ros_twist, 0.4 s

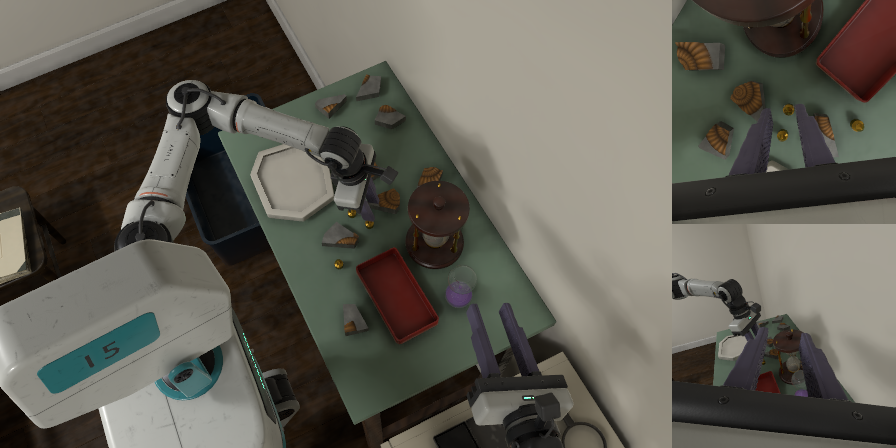R 505 -98 385, 24 94 -25, 92 -30 -27, 41. L 474 289 89, 17 -4 -98, -62 -78 -8, 30. Base. Camera 235 -337 1370, 11 43 -89, 91 -40 -8

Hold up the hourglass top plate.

right_twist: {linear: {x: 0.045, y: 0.210, z: -0.115}, angular: {x: -0.39, y: -0.09, z: -0.30}}
right_gripper: {position: 0.035}
left_twist: {linear: {x: 0.008, y: -0.024, z: 0.159}, angular: {x: -0.51, y: -0.69, z: -0.13}}
left_gripper: {position: 0.030}
cmd_vel: {linear: {x: 0.000, y: 0.000}, angular: {z: 0.000}}
